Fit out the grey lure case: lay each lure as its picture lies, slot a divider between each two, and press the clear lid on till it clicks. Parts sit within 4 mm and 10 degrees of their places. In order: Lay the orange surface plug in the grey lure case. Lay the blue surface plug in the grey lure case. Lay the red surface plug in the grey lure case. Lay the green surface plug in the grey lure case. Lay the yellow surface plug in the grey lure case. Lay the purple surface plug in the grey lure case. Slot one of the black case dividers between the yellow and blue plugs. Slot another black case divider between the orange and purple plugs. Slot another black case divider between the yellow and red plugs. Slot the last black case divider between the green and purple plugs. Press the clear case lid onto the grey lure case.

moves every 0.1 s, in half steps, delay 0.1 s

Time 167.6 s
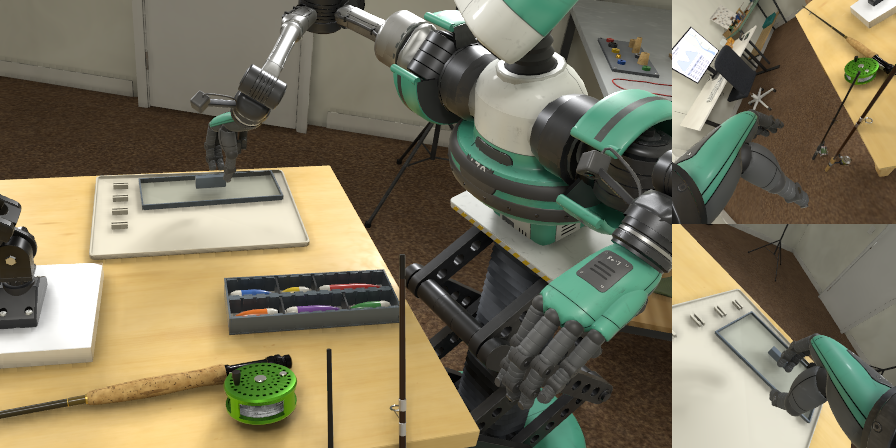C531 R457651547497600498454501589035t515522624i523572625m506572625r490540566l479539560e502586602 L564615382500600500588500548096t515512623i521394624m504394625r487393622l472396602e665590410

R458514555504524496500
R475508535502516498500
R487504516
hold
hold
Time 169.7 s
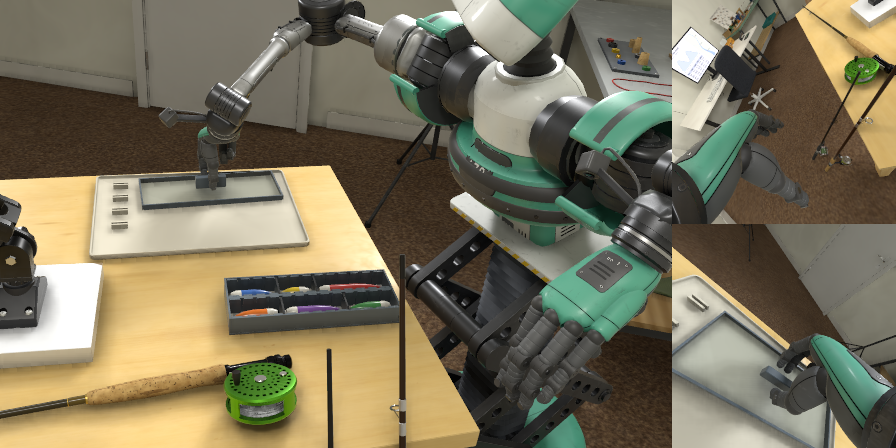C531 R453664558501600500468500595029t515525624i523569625m506569625r490540566l479539560e502591603 L564615382500600500588500548096t515512623i521394624m504394625r487393622l472396602e665590410

Rt500504500i500496500m500495500
Ri500496500m500495500
Rt500504500i500496500m500495500
Rt500504500i500496500m500495500
Ri500496500m500495500
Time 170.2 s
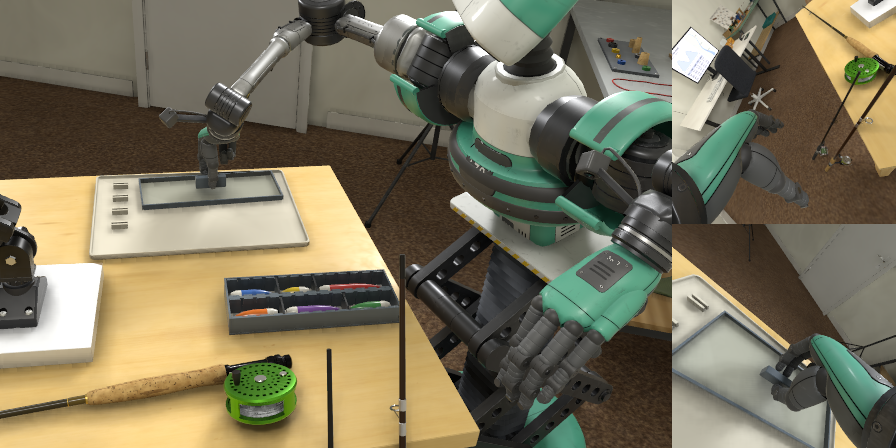C531 R453664558501600500468500595016t515531624i523563625m506560626r490540566l479539560e502591603 L564615382500600500588500548096t515512623i521394624m504394625r487393622l472396602e665590410

Rt500504500i500495500m500495500
Rt500504500i500495500m500495500
Rt499500500i500495500m500499500
Ri500495500
Rt500503499i500499500m500497499
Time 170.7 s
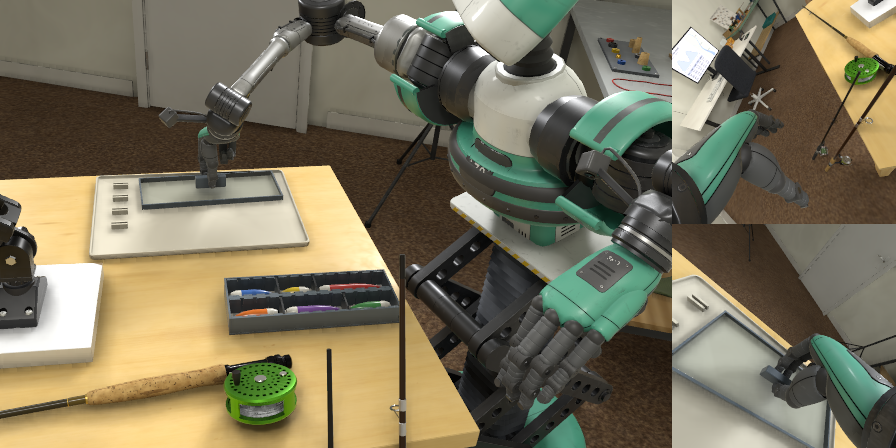C531 R453664558501600500468500595010t515532625i524557626m506557626r490540566l479539560e502591603 L564615382500600500588500548096t515512623i521394624m504394625r487393622l472396602e665590410

Rt501512497i499497499m500494498r500500499l500500499
Rt502520494i499494497m499491496r500500497l501500497
Rt502524491i498491495m499489494
Rt502522492r500500497
Rt502522492i498490496m500488494r500500497l501500497
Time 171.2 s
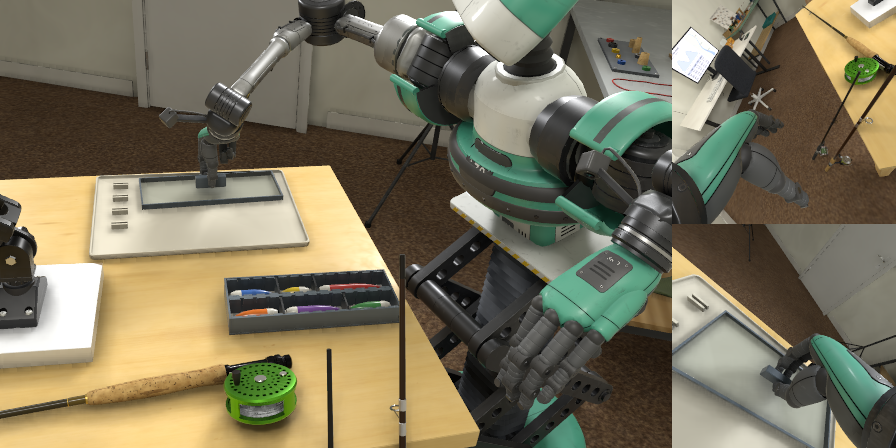C531 R453664558501600500468500595006t515535624i523557625m506556626r490540563l479539557e502591603 L564615382500600500588500548096t515512623i521394624m504394625r487393622l472396602e665590410

hold
Rr500500497
R500498500r500500497l500500498
R500488498
R502476494
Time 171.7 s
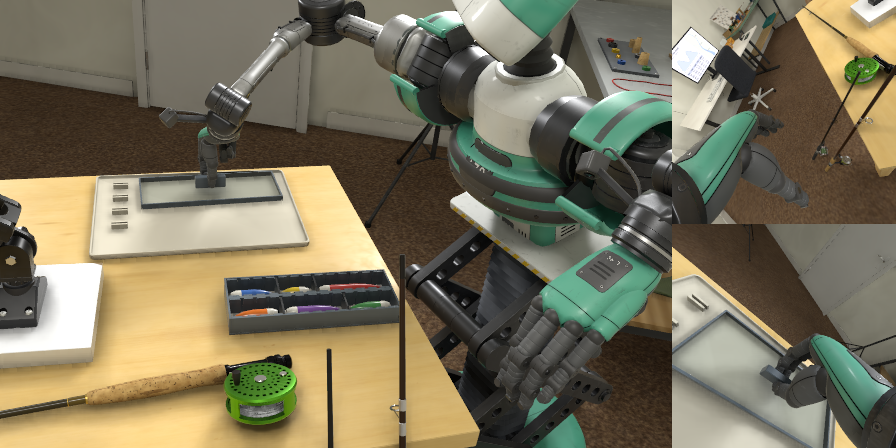C531 R453663558502600500468500595007t516534624i523556625m508555626r490540559l479539554e502591603 L564615382500600500588500548096t515512623i521394624m504394625r487393622l472396602e665590410

R513460478r500501498l500501498
R525450459500502500500
R536444435
R545444419502502500500
R551456410502504500500m497488494r499501499l500501499
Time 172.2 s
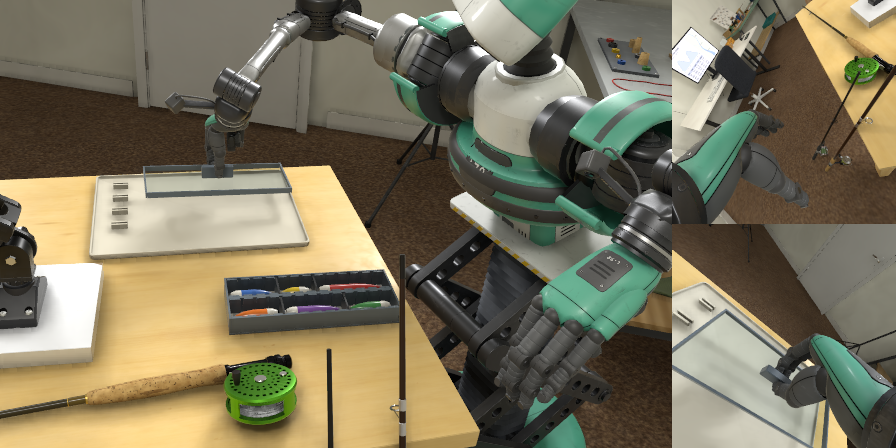C531 R459653548501600500469500595007t516534624i523556625m508556626r490541557l479540552e500588601 L564615382500600500588500548096t515512623i521394624m504394625r487393622l472396602e665590410

R555470404e456466429
R557486400e457458417
R557492398500502500500r500502499l500501500e463452405
R559498398500504500500e469448393 Le500502500
R559500398e478454389
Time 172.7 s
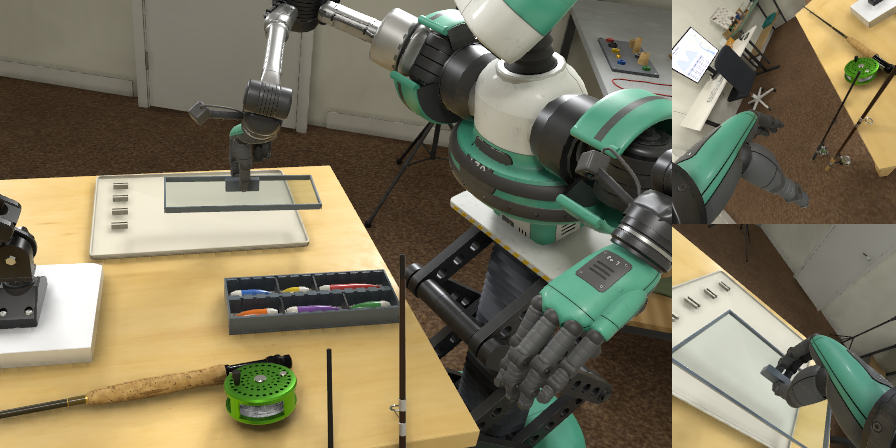C531 R475647521500600501471499596006t516534624i523557625m505555626r490543556l478541551e488576575 L564614382500600500588500548096t515512623i521394624m504394625r487393622l472396602e665589410

R557502398500504498500e488456386
R555498398498504500500e496466386
R557498400498504500500e502478388
R561504400e510484386
R557506398498504500500e518490385
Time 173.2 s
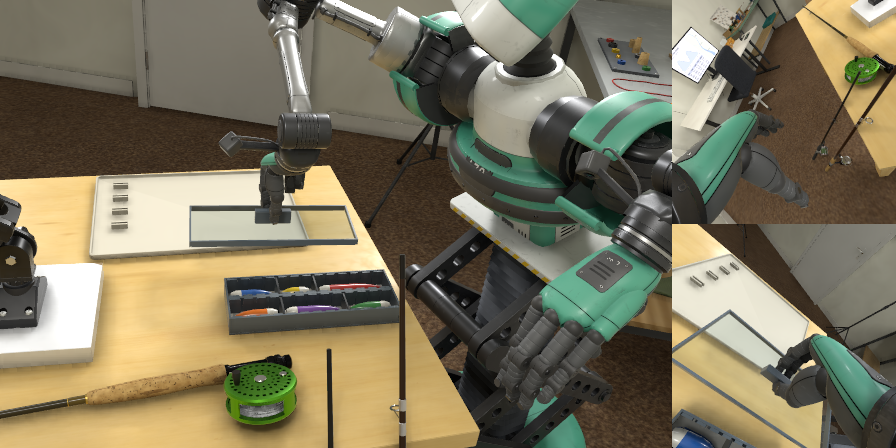C531 R490647495500600502474498597006t516534624i523557625m505555626r490543556l478542551e488568546 L564615382500600500588500548096t515512623i521394624m504394625r487393622l472396602e665590410

R555512400e521500393
R553518406500502500500
R549518414500502500500
R536516435
R523510459
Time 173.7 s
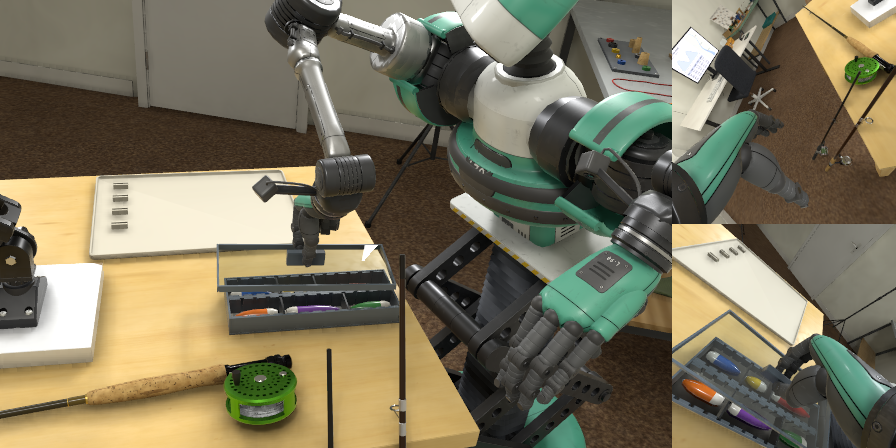C531 R504651473499600503476497597006t516534624i523557625m505555626r490543556l478542551e495572521 L564615381500600500588500548096t515512623i521394624m504394625r487393622l472396602e665590410

R511504482
hold
hold
hold
R500500500498498498500t500522492
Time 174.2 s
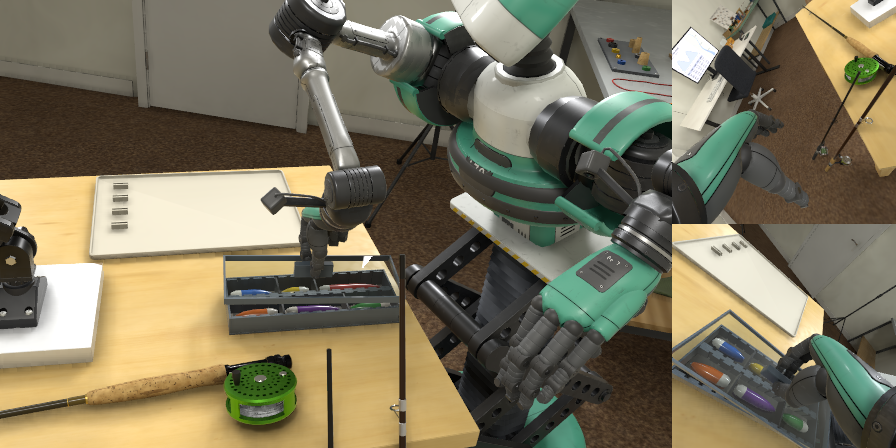C531 R505652471499600502476498597006t516534624i523557625m505555626r490543556l478542551e495573519 L564615382500600500588500548096t515512623i521394624m504394625r487393622l472396602e665590410

R500502500496496498500
R500506502496492498500
R500510502496490498500
R500514502
R500516500
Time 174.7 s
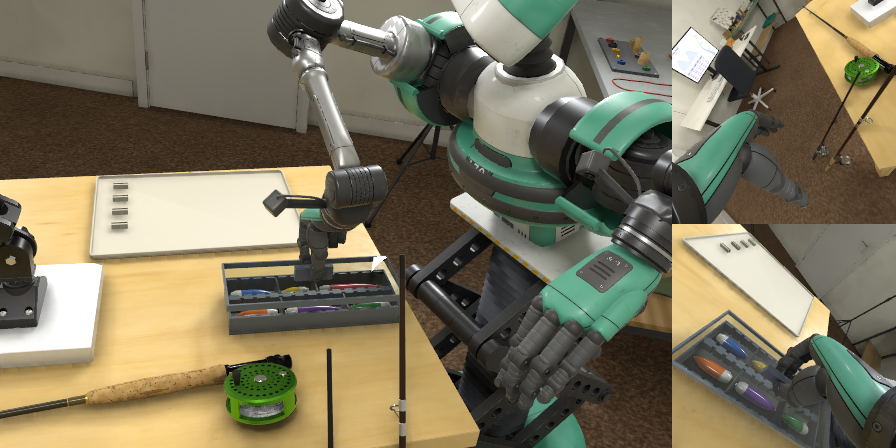C531 R505654471501600500471501596006t515534624i523557625m505555626r490543556l478542551e495573520 L564615382500600500588500548096t515512623i521394624m504394625r487393622l472396602e665590410

R500510500
R500504500
hold
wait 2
R500502500
R500508500
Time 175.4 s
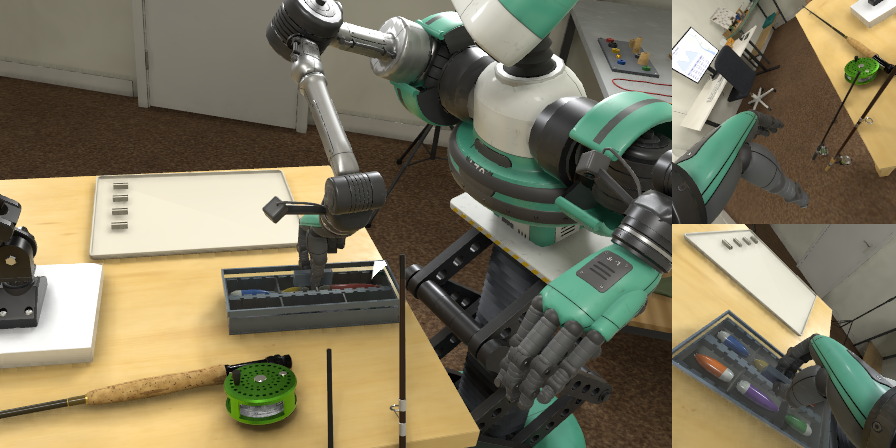C531 R505656471501600500471501596006t515534624i523557625m505555626r490543556l478542551e494574520 L564615382500600500588500548096t515512623i521394624m504394625r487393622l472396602e665590410

R500510500502502500500
R500510500
R502510500500500500500
hold
hold
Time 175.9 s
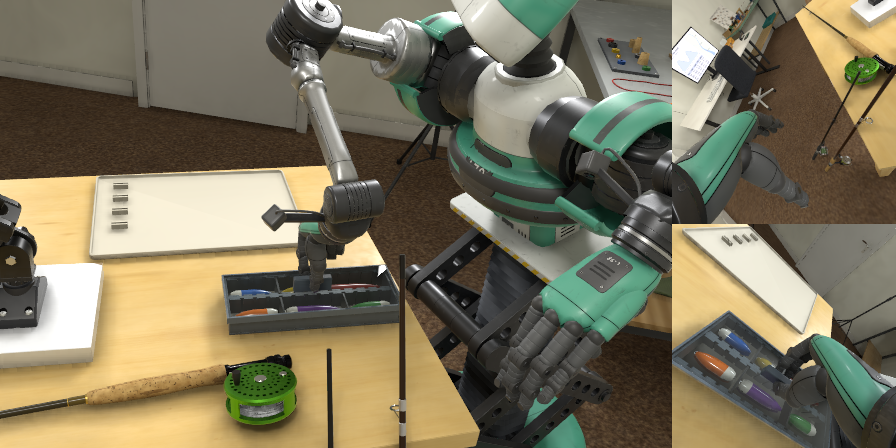C531 R505659471501600500471500596006t515534624i523557625m505555626r490543556l478542551e494576519 L564615382500600500588500548096t515512623i521394624m504394625r487393622l472396602e665590410

hold
R500506500
R500514500
R500522502
R500528502
R500534500t502522492
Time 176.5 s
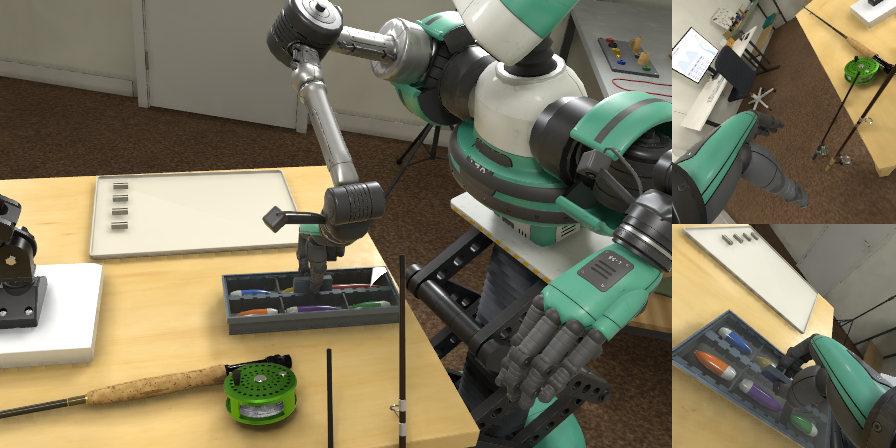C531 R505660471501600500471500596006t515534624i523556625m505555625r490543556l478542551e494577519 L564615382500600500588500548096t515512623i521394624m504394625r487393622l472396602e665590410

R500536500
hold
R500528500
R500520500
R500508500
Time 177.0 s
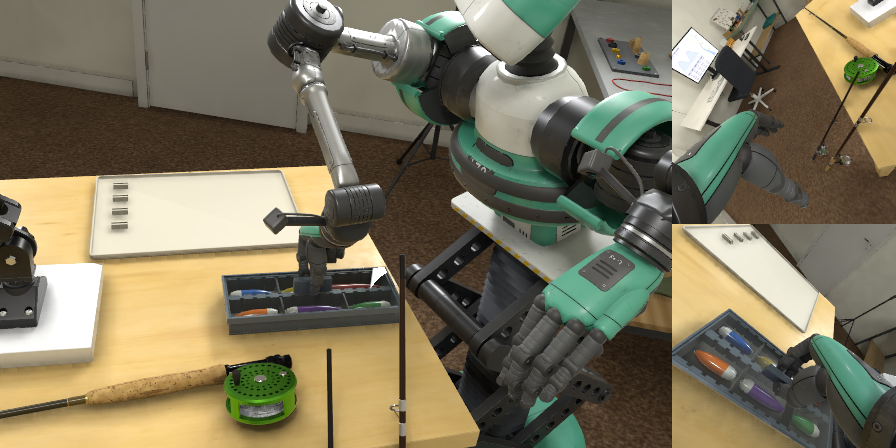C531 R505660471501600499471501596006t515534624i523556625m505554624r490543556l478542551e494577519 L564615382500600500588500548096t515512623i521394624m504394625r487393622l472396602e665590410

R500502500
R500498500
R500498500
hold
hold
hold
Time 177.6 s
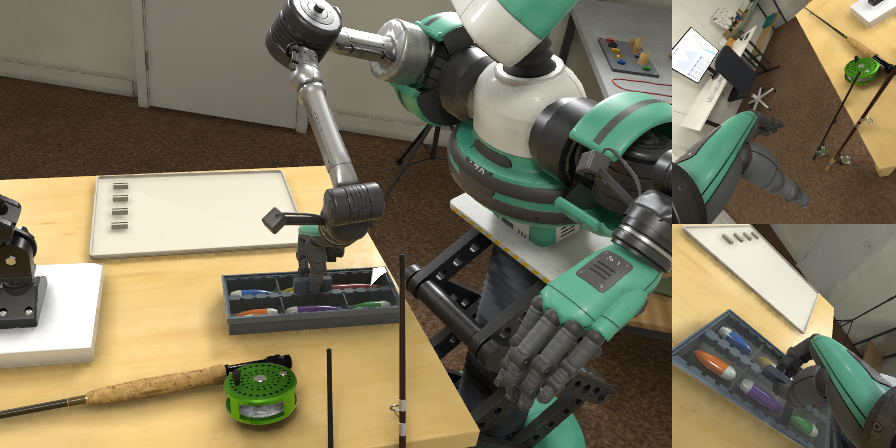C531 R505660471501600500471500596008t515533625i524557625m505555625r490543556l478542551e494577519 L564615382500600500588500548096t515512623i521394624m504394625r487393622l472396602e665590410

Rt502517494i499492497m500492496
Rt500506498i500497499m500497499
Rt500499500i500501500m500501500
Rt500499500i500502500
Rt500499500i500502500m500502500
Rt500498500i500502500m500502500
Rt500495500i500505500m500508500r500499501l500499501
Rt500490500i500511500m500513500r500499502
Rt500488500i500515500m501516500r500498506l501498505
Rr500499504l501499504
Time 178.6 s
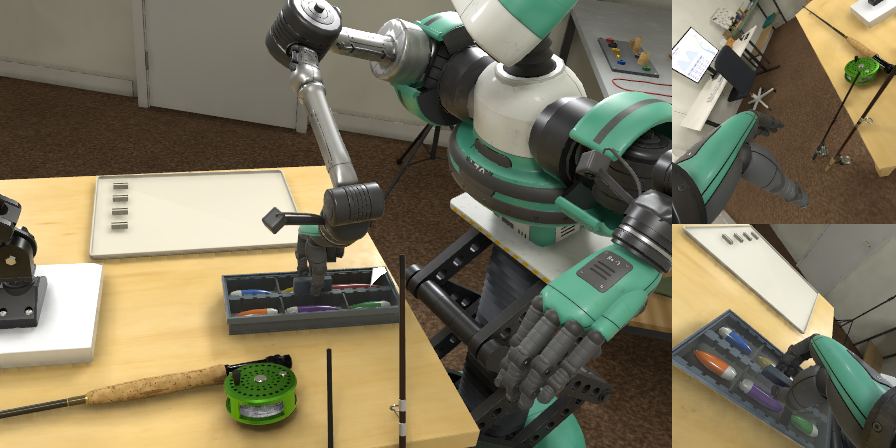C531 R505660471501600500471500596026t515525625i523566625m505566625r490542557l478541552e494577519 L564615382500600500588500548096t515512623i521394624m504394625r487393622l472396602e665590410

Rr500497505
Rr500498503l501499503
Rr500499503
Rr500500502l501499503
Rl500500502
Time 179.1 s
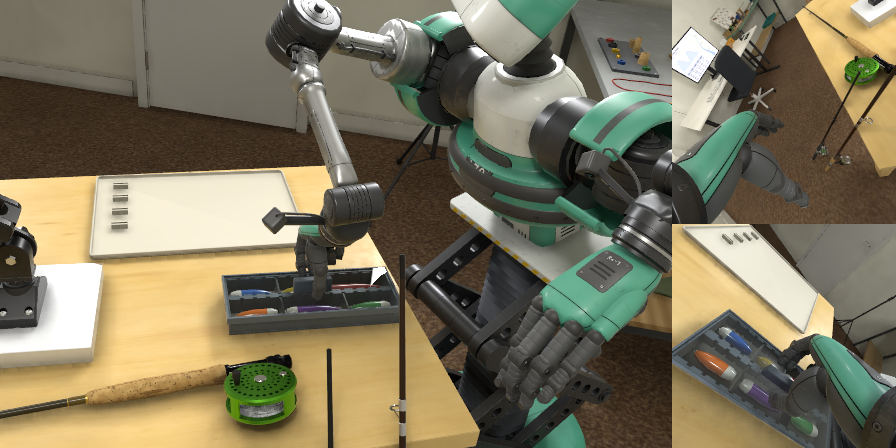C531 R505660471501600500471500596042t515518625i523575625m506575625r490539564l479539558e494577519 L564615382500600500588500548096t515512623i521394624m504394625r487393622l472396602e665590410

Rr500501501
Rr500501501
Rr500501501
R500498500
R500486500
R500472502
R500452506e504472512
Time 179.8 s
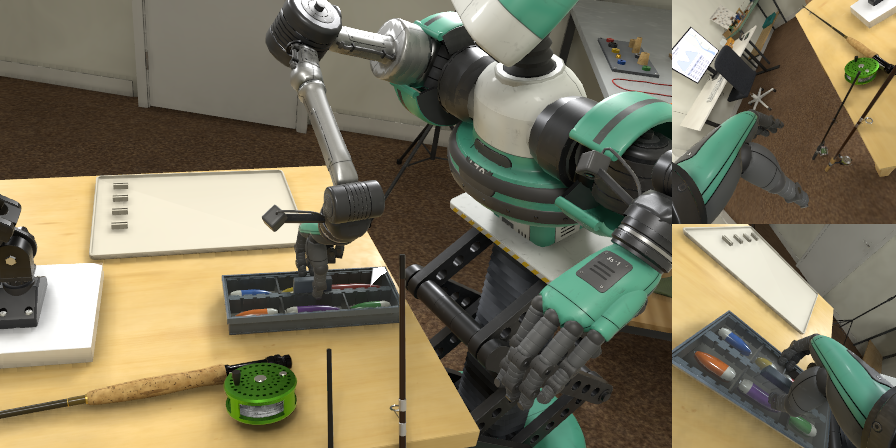C531 R505657471501600500471500596042t515518625i523575625m506575625r490540566l479539559e494575520 L564615382500600500588500548096t515512623i521394624m504394625r487393622l472396602e665590410

R500438512e503460520
R495428536
R492430562
R485428580e503436580
R485430586502500502500e519420585
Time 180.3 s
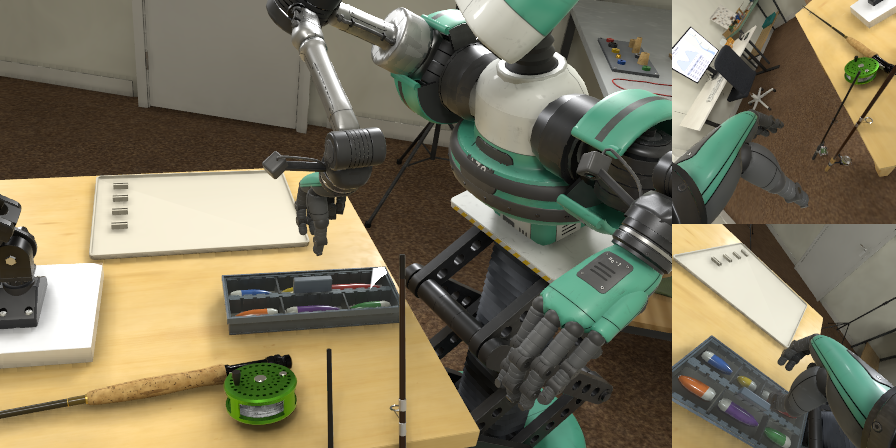C531 R503640482501600500471501596042t515518625i523575625m506575625r490540566l479539559e494563533 L564615382500600500588500548096t515512623i521394624m504394625r487393622l472396602e665590410

R487434584e527426585
R490438576e521450583
R490456558
R493472536
R495488518
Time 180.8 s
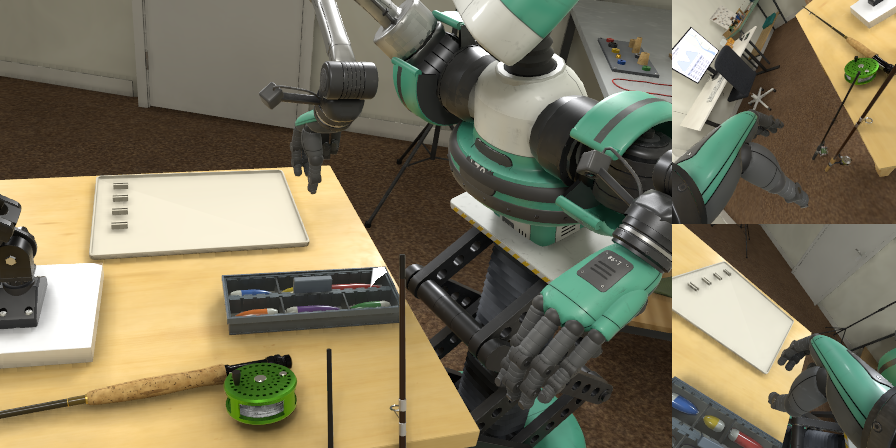C531 R500627499500600500471500596042t515518625i523575625m506575625r490540566l479539559e497552552 L564615382500600500588500548096t515512623i521394624m504394625r487393622l472396602e665590410

hold
hold
hold
hold
hold
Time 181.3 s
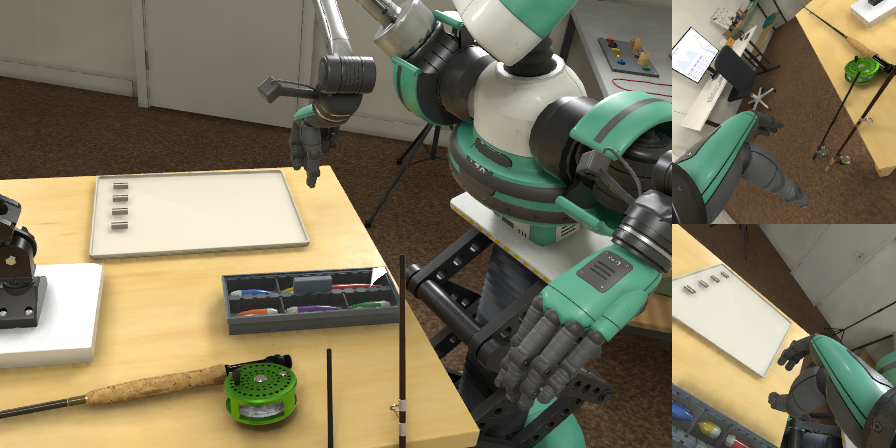C531 R499626499500600500471500596042t515518625i523575625m506575625r490540566l479539559e497551552 L564615382500600500588500548096t515512623i521394624m504394625r487393622l472396602e665590410

hold
hold
hold
hold
hold
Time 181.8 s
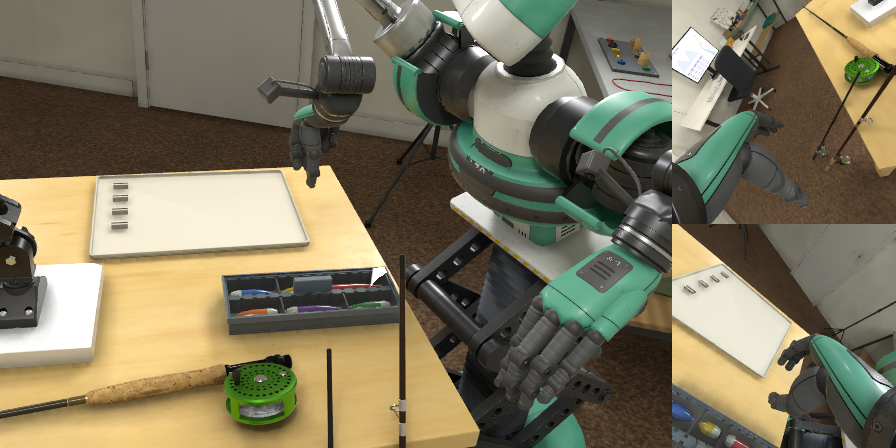C531 R499626499500600500471500596042t515518625i523575625m506575625r490540566l479539559e497551552 L564615382500600500588500548096t515512623i521394624m504394625r487393622l472396602e665590410

done
